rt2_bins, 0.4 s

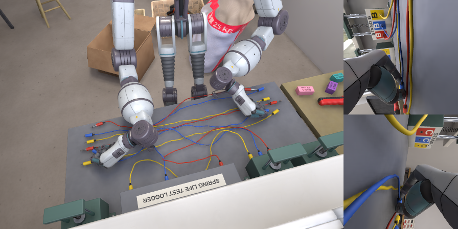R 570 -419 14, -44 -75 -49, 84 -54 7, 5, tips 20 40 154, 23 76 156, 9 54 93. L 423 332 14, -3 87 -49, -100 -7 -6, 7, tips 20 -39 153, 23 -78 155, 9 -54 92. Camera 966 -82 828, -57 -1 -82, 6 100 -6

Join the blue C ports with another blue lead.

0 128 128 128 128 128 128 255 128 132 128 128 124 128 128 128 128 128 128 128 128 128 128 254 128 124 128 129 134 128 128 128 128
